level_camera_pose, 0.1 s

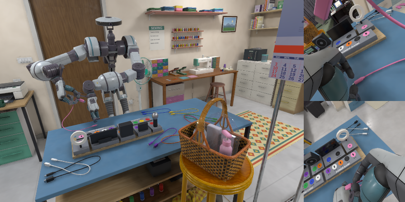R -495 365 1043, 72 64 28, -16 54 -82, 0, tips 25 46 133, 28 67 136, 9 56 79. L -433 543 1086, -1 100 0, -54 0 84, 9, tips 24 -38 133, 26 -79 135, 9 -54 92. Base. Camera 576, -2 35 94, 100 4 0
R376591511572564528484554418000t500500500i500500500m500500500 L392636522499600500446500584009t500500500i500500500m500500500 B500500500

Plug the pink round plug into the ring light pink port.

R377591511572564528484554418000t501506497i502493496 L392639522500600499446500584009m500500499
